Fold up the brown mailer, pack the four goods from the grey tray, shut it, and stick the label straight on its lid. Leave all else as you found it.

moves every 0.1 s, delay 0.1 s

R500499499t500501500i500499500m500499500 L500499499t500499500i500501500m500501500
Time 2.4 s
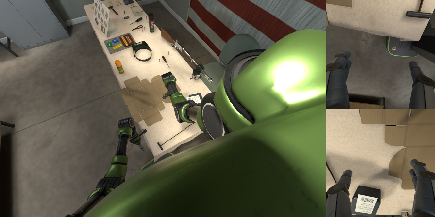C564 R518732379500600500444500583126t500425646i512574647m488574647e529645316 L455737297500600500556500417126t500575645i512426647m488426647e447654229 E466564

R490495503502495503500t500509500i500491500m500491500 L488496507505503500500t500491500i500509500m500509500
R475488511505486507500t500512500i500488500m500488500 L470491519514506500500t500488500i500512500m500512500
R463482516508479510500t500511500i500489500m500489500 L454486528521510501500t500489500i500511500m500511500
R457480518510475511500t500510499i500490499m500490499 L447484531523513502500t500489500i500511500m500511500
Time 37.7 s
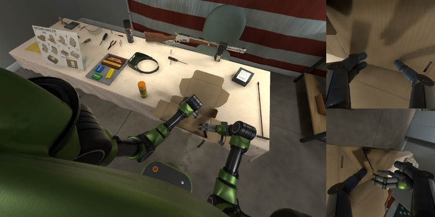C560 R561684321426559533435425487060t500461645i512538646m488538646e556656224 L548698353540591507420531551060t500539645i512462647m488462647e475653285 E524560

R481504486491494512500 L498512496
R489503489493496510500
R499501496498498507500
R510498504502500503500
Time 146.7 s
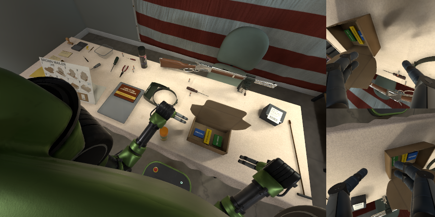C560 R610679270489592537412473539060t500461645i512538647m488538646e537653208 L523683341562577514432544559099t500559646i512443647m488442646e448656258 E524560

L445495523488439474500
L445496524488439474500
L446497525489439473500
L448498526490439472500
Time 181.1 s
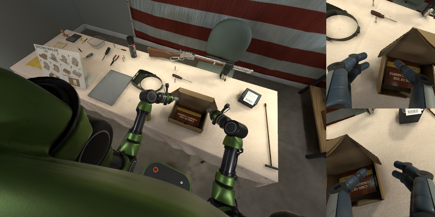C560 R583675339527579556582512444057t500461646i512538647m488534646e555656220 L510675373526579556596487474057t500539645i512462647m488467646e454656266 E524560

R540498498493516523500 L471498529478485490500m500497500
R535500516493514523500m500501500 L489499537478487490500
R526501530493511523500 L505500539478490491500
R514500541492506522500 L522500537479495493500
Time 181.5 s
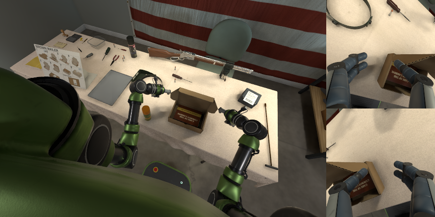C560 R596674336513588545565527429059t500461646i512538647m488538647e559656228 L499675381527588539596472496059t500539645i512462647m488463646e456656278 E524560

R502499546491501521500 L534500531478499494500
R490497547490497520500 L543497523478502495500
R482495545490494519500 L546494516479505496500
R475490536489491517500 L544490505480508497500
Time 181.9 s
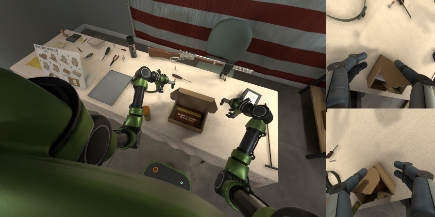C560 R598675351491593535554534423059t500461646i512538647m488538647e570652246 L509675391533593515593465508060t500539645i512462647m488462646e460650298 E524560

R471487527489489515500 L539487496481510498500
R473487515492489511500 L529487490485510499500
R479489507494492508500 L520489489490508500500
R488493502497495504500 L510493492
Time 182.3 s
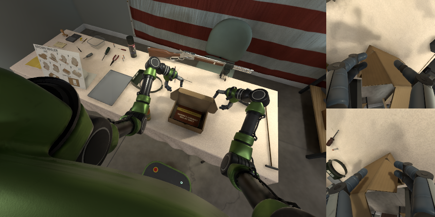C560 R588671361470593520557534425059t500461646i512538647m488538647e576644261 L523672391536593490593465506060t500539645i512462647m488462646e466643312 E524560

L504496495
hold
hold
hold
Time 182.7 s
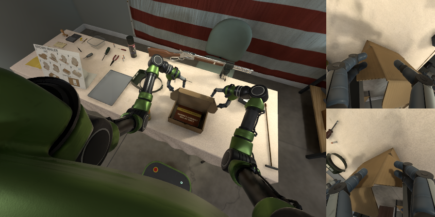C560 R585670362466593516559534427059t500461646i512538647m488538647e577643264 L526670389535592485594465504060t500539645i512462647m488462646e467642315 E524560

R492498493501501503500 L496498487498497497500
R484497488502503506500 L494496476496493494500
R479496488503506507500 L496496472495489493500
R479496492502508507500 L502496477495487493500
R481498497501510507500 L510498484496487495500
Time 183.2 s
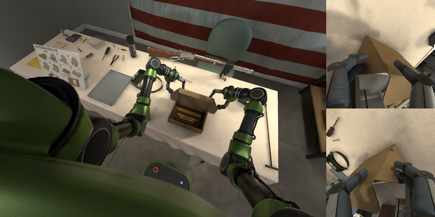C560 R581669359462591519555538426060t500461646i512538647m488538647e574645260 L524669383541590484591461511060t500539645i512462647m488462646e465646308 E524560

R483500500501511506500 L514501488497488496500
R484503498501509503500m500498500 L513503487500491498500
R485506492502506499500 L508506483503495500500m500503500
R484510483502501495500m500496500 L501509477506499503500
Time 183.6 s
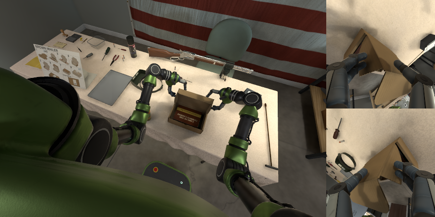C560 R575669359459588525543543420061t500461646i512538647m488540647e571648255 L528670379547587487587457526061t500539645i512462647m488460646e464649300 E524560

R483513476502497492500 L495513471508503504500m500504501
R483518471502494490500m500496500 L491518467508506505500
R484522469503493490500 L489522467508507505500
R486525470503494491500 L489526469508506504500m500503500
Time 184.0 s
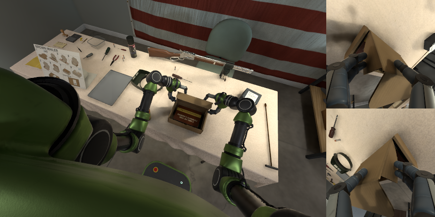C560 R570673353466590526547541422060t500461646i512538647m488539647e566652247 L528674371543590494589459521060t500539645i512462647m488461647e462653291 E524560

R489528473502496493500m500497500 L489528473507504503500m500503500
R492528479502499495500 L491529479505502502500
R495526484502501496500 L493527485504499502500
R497520491502502498500m500496499 L496520491503498500500m500504499
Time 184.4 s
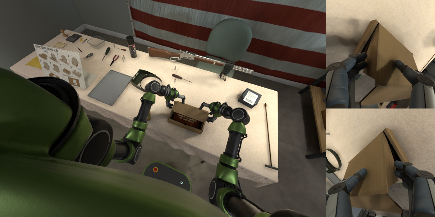C560 R566683344473592528555539426061t500460646i512538647m488539647e561655236 L524683362540592500591461512062t500540645i512462647m488461647e459655279 E524560

R499513495503503499500 L498513495503497499500
R500506499t500501499 L499506499502497498500t500498501
R500503500502503500500 Lt500497500
R500500501m500495500
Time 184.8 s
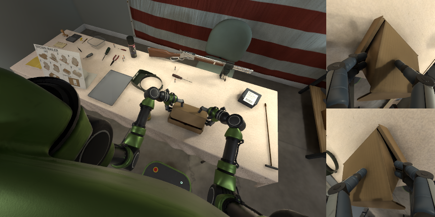C560 R566688342475592531554540426061t500460646i512538647m488539646e559656231 L523688360540591504590460514062t500541645i512462647m488461647e457656274 E524560

Rt500502500 L501500501500499500500t500496500
Lm500504499
hold
hold
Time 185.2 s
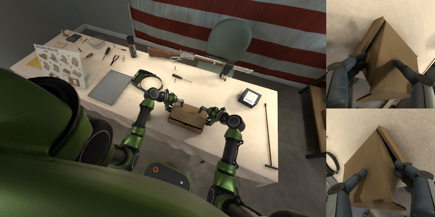C560 R566688342475591532552540425060t500461645i512538647m488538646e559656231 L523689360541591504590459515061t500540646i512462647m488461647e457656274 E524560

R500495499498498492500 L499484499499506513500t500497500
R500492497496497483500 L497468498497511526500m500505500
R498494494493494475500t500501501 L499457495494509533500
R496501492492493472500 L502458490491502532500t500500499
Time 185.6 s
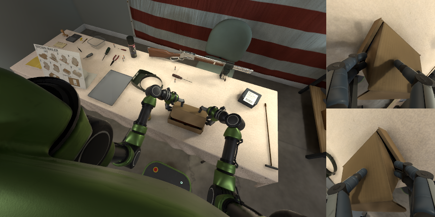C560 R566687342482594530557535425060t500460645i512538647m488537647e559656232 L522685360530595501595470509059t500538646i512462647m488462646e459655279 E524560

R497500495493493471500m500497500 L510463482488494524500t500502500m500503500
R499495499495495472500t500503500 L518470475486487516500m500502500
R501488505498497475500 L526484470484483509500m500498500
R502485508501499479500t500504500m500501500 L530498470483482505500m500497500
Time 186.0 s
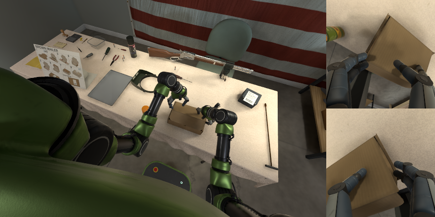C560 R566686340512597523569508428060t500459646i512538647m488536647e557656233 L524672355500599489599502514058t500538645i512462647m488466646e468652290 E524560

R501488506501499484500m500503500 L525509475484481503500
R499495501499498489500 L517515483487482501500m500498500
R499499498498497496500 L506517492491483501500
R500501501499495501500t500501499 L498517499495485500500
